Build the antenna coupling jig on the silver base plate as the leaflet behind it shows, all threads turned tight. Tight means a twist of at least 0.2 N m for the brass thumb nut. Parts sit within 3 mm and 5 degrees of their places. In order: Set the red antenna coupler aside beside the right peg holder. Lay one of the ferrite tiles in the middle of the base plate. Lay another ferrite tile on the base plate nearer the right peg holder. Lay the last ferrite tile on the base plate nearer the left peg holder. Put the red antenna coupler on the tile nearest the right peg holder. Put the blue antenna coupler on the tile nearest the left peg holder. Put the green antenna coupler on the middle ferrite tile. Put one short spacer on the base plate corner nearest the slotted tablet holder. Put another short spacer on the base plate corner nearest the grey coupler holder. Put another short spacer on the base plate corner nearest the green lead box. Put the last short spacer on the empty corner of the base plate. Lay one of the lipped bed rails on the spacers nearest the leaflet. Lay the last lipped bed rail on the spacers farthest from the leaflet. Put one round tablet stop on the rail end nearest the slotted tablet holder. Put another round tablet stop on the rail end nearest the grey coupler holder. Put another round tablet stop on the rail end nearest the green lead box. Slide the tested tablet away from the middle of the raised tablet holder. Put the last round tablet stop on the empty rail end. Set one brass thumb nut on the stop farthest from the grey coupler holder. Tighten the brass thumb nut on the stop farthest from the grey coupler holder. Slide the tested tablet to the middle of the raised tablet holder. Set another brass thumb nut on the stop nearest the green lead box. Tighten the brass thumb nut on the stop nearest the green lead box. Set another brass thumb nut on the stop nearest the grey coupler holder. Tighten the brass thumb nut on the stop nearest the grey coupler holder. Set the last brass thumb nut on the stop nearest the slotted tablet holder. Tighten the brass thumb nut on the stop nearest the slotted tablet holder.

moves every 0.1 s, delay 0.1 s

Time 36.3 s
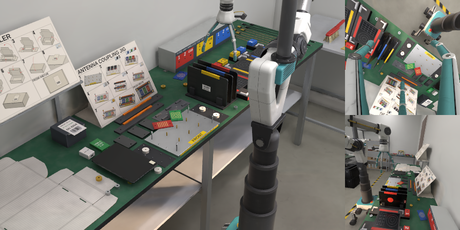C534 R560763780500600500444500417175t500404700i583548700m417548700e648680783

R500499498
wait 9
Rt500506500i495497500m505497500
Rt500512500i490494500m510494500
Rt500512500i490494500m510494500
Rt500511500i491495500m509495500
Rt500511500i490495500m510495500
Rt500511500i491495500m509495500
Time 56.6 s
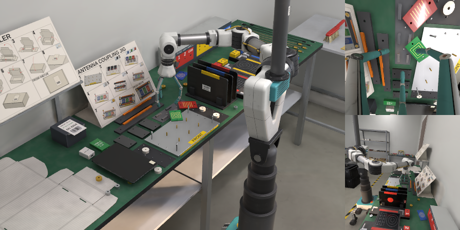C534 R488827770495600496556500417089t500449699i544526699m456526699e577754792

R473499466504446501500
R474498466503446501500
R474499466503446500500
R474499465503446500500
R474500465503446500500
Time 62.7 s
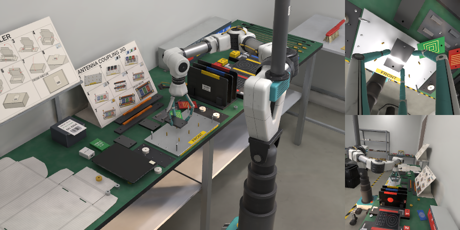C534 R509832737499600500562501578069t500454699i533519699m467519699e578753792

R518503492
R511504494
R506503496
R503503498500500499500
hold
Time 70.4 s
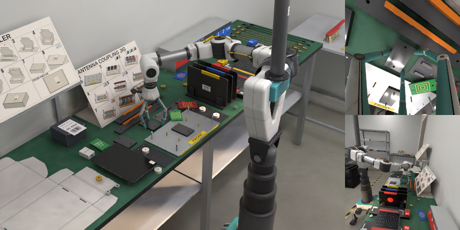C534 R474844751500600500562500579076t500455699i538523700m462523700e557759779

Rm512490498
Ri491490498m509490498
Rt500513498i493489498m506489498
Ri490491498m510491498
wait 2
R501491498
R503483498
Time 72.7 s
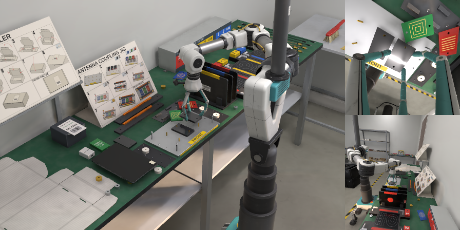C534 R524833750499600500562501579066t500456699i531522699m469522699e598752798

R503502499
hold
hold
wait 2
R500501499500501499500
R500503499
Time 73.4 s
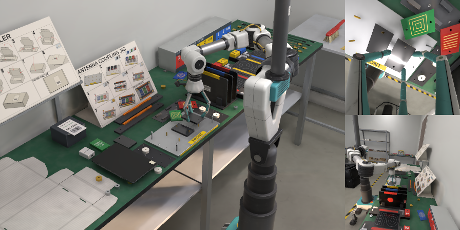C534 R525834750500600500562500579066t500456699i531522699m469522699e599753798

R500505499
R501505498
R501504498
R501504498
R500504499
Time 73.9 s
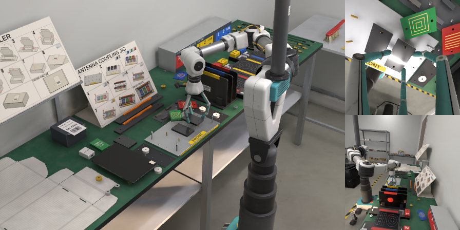C534 R525837750501600499562500578066t500456699i531522699m469522699e599754798

R500504499
R500504499
R501504499
R501505499
R501505499
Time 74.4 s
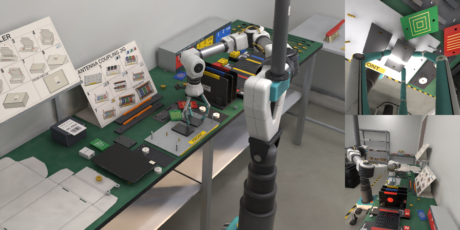C534 R525839750501600500562500578066t500456699i530522699m470522699e599755797

R500505499
R500504498
R500504498
hold
hold
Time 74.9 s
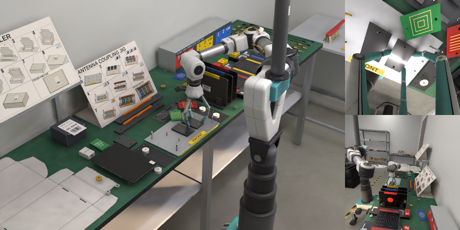C534 R525842750501600500562500578066t500456699i530522699m470522699e599756797

R500498499
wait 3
Ri494490498m506490498
R500499498t500507499i497495499m503495499
Rt500501500i499500500m501500500
Rt500499500i501501500m499501500
Rt500499500i502501500m498501500
Rt500498500
Rt500497500i503501500m497501500
Rt500494500i509502500m492502500
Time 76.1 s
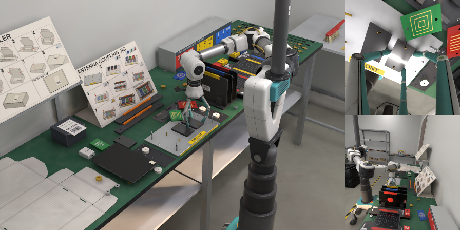C534 R525842750501600499562500578071t500453699i532524699m468524699e598756797

Rt500497501i509502501m491501501
Rt500500501i507501501
Ri503500501
R500495499t500501500i503499500
R499487499t500501500m499500500
R492477496t500499500i504501500m497501500
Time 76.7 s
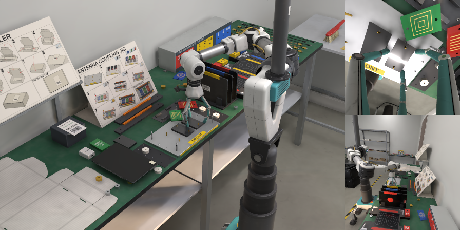C534 R525841750501600500562500578084t500451700i542524699m459525700e598756797

R481469490i502501500
R465467483
R447472475500501500500
R434479470
R427487466500502500500
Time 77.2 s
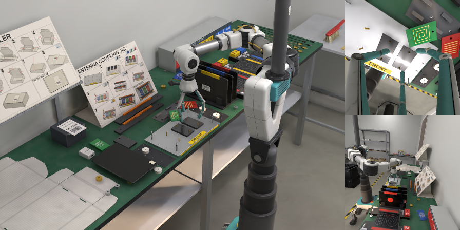C534 R513830745501600499563500578088t500450700i544525699m456526700e582753794

R424492465
R423495464501502501500
R424498464501502501500
R424499465501502501500
R427500466500502501500
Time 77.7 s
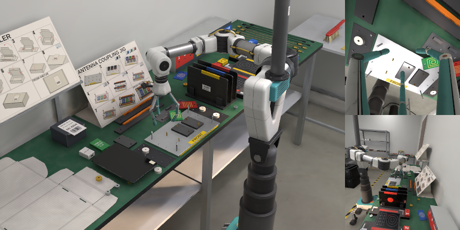C534 R484828733501600499565500576088t500450700i544525699m456526700e558753781

R431500468500502502500
R440501472501502502500
R450501477
R462502482
R472502487500501501500
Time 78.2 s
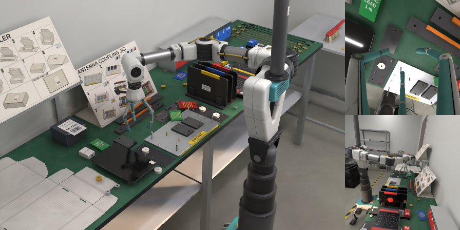C534 R457828721501600500567499575088t500450700i544525699m456526700e537752759

R481503491
R487503493
R492503495
R496503497
R499502498
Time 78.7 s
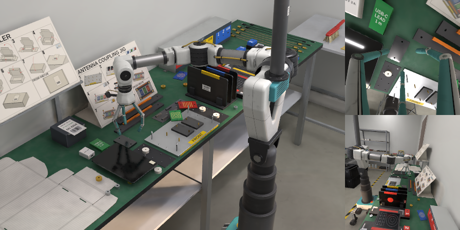C534 R448830717501600499567500574088t500450700i544525699m456526700e531753750

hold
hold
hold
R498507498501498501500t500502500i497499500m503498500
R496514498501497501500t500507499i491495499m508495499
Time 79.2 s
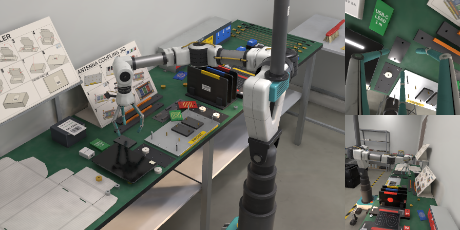C534 R448831717500600500567500574087t500450700i544525699m457525700e531753750

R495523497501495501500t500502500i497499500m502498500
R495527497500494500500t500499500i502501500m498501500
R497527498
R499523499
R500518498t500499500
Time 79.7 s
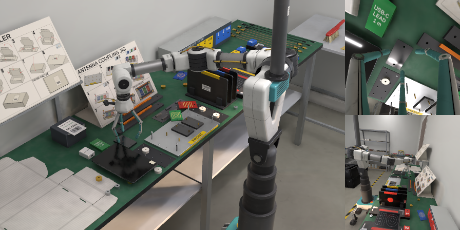C534 R446840717500600500562500578084t500452700i542524699m458524699e530757747

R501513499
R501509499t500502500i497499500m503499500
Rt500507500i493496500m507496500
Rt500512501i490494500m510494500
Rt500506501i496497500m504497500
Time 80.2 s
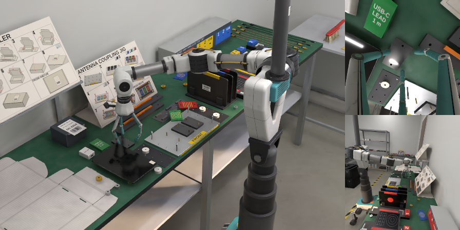C534 R445843716498600498562503578075t500455698i538522699m462522699e530759746

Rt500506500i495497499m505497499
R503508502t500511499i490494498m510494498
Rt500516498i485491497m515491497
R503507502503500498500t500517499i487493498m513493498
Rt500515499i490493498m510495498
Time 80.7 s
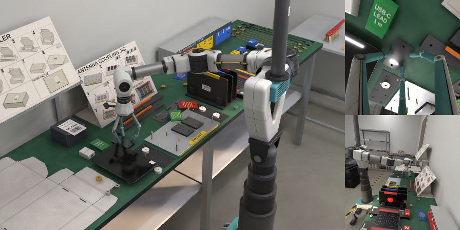C534 R445843716498600498562503578047t500464697i523515697m477513697e530760746

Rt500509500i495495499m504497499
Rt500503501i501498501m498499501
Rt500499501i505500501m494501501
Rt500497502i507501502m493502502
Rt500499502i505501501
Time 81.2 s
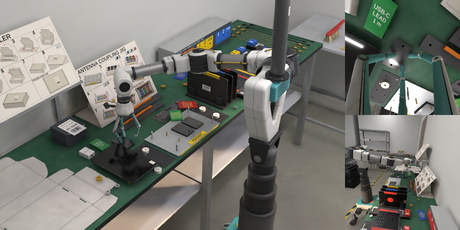C534 R445843716498600499562502578041t500470697i522514698m478513698e530759746

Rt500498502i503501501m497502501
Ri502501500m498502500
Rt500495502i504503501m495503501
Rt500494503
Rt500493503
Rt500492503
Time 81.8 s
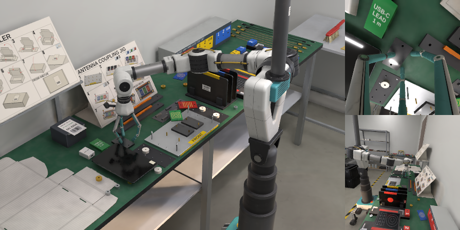C534 R445843716498600499562502579053t500469699i529517700m470517700e530759747

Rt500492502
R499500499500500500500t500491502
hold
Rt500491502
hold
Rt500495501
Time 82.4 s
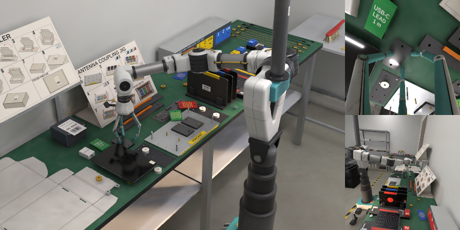C534 R445842717497600498562503579056t500464700i529517700m470517700e531759747

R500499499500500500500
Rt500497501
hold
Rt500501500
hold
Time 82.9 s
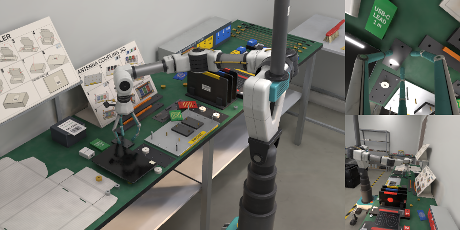C534 R445842716497600498562504579058t500462701i529517700m470517700e531759748

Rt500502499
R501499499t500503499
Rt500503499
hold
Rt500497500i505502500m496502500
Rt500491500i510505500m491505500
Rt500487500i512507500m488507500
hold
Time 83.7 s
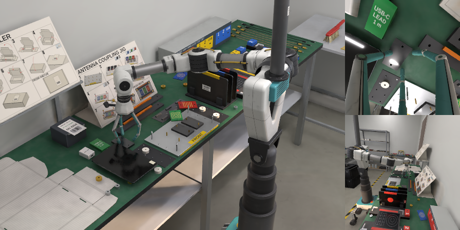C534 R445842717497600498562503579070t500458700i536521700m464521700e531759748

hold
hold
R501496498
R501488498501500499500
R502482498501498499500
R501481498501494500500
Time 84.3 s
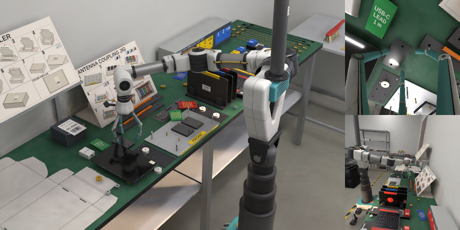C534 R445841717498600498562503579084t500451700i542524700m458524700e530758748

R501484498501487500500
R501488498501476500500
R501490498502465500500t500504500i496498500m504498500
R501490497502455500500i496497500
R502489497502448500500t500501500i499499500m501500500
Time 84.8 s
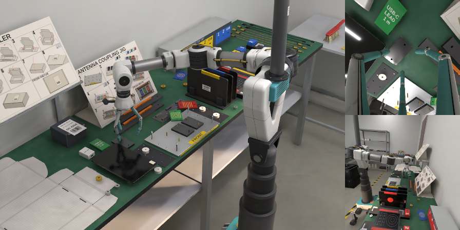C534 R445835716498600499542502591083t500452700i541524700m458524700e530755748

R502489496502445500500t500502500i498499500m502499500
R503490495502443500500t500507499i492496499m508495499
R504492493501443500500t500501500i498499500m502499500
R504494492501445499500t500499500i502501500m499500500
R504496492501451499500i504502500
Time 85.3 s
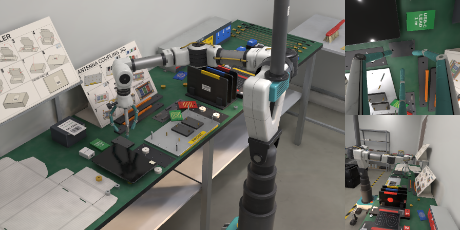C534 R446832715498600500468499595067t500459699i534520699m466520699e530752748

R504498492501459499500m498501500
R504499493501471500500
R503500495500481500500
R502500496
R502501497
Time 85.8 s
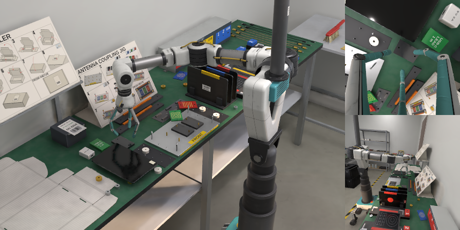C534 R447831712499600501424499564074t500456699i538522699m462522699e530751748

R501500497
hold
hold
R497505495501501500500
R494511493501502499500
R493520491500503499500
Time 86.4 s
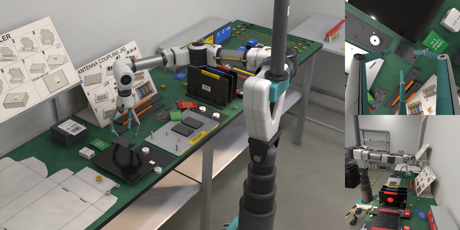C534 R447831712499600500422499562074t500456699i538522699m462522699e530752748

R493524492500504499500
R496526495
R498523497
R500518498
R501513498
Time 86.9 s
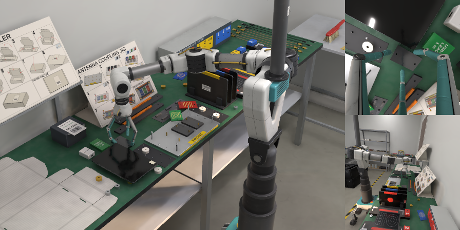C534 R445842710500600500424500565075t500456699i538522699m462522699e527757742

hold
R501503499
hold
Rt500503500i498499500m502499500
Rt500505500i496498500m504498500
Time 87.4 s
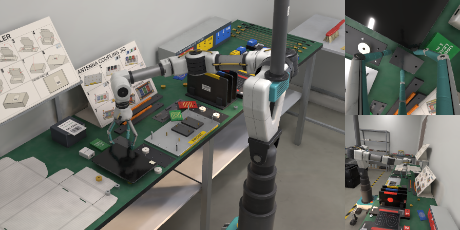C534 R445845709500600500424500565074t500457699i538522699m462522699e528758741

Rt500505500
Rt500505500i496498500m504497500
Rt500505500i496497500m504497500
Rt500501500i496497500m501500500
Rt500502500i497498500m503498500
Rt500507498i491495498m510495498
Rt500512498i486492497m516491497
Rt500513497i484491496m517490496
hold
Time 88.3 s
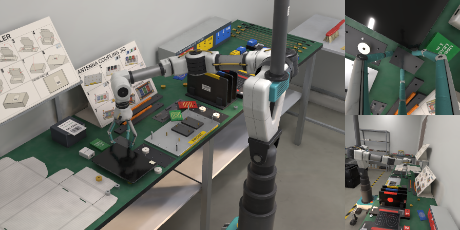C534 R445845710500600500424500565061t500465699i533519699m467519699e528758741

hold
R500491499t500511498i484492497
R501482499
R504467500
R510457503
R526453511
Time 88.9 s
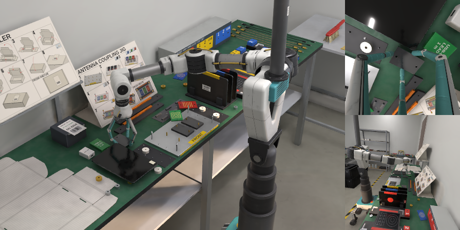C534 R445841710500600500424500565061t500465699i532519699m467519699e528756743

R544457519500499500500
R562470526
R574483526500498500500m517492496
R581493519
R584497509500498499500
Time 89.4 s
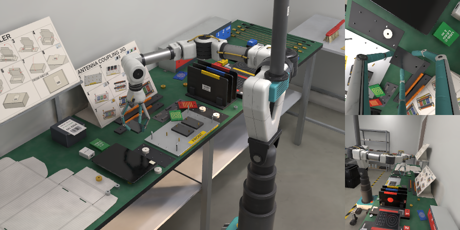C534 R463826717499600501424499564061t500465699i532519699m467519699e539749763

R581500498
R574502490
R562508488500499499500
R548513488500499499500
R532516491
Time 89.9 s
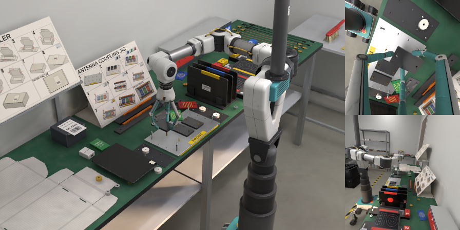C534 R494827718499600501422499563061t500465699i533519699m467519699e557750780

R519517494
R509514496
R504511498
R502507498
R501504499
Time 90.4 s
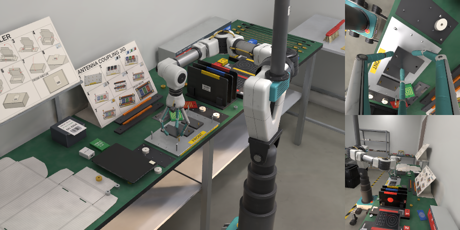C534 R503833716499600500422499562061t500465699i533519699m467519699e560753782

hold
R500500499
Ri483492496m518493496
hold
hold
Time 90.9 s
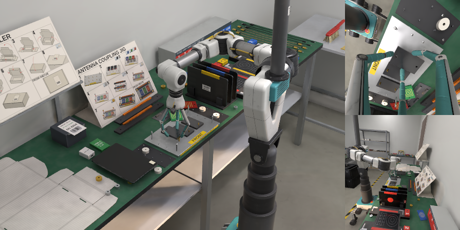C534 R503835716500600500422499562061t500465699i533519699m467519699e561754782

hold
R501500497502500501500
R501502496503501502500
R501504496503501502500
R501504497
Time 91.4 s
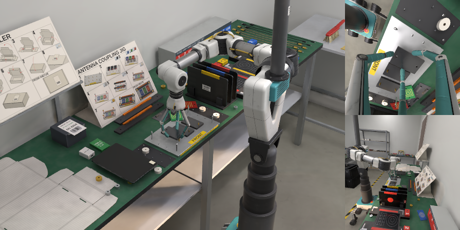C534 R503836715498600503422497563061t500466699i533519699m467520699e560754782

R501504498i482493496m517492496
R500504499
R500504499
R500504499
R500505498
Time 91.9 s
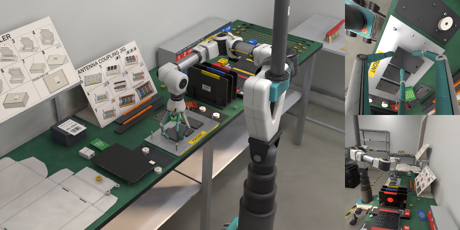C534 R503838715498600503422496563061t500466699i532520699m467519699e560755781

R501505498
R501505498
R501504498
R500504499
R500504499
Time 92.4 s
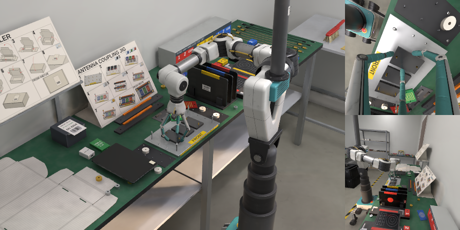C534 R503841715498600503422496563061t500466699i532520699m467520699e560757781

R500503499
hold
Rt500509499m519492496
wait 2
R500498499
hold
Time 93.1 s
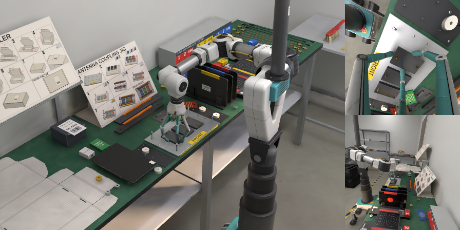C534 R503842715498600503422497563061t500466699i532520699m467520699e560757781

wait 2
R500499498500500500500t500506499i487495497m513495497
Rt500502500i496498500m504499500
Rt500499500i501500500m499500500
Rt500498500i501500500m499500500
Rt500498500i502501500m499500500
R501500499t500497500m499501500
Rt500493500i504502500m496503500
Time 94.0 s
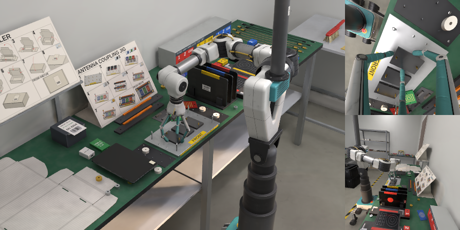C534 R503842715498600503422497563066t500463699i535521700m464521700e560757781

Rt500492501i503501500
Rt500492501m498501500
Rt500494501
R501498499t500495501m499500500
R501491499501500500500
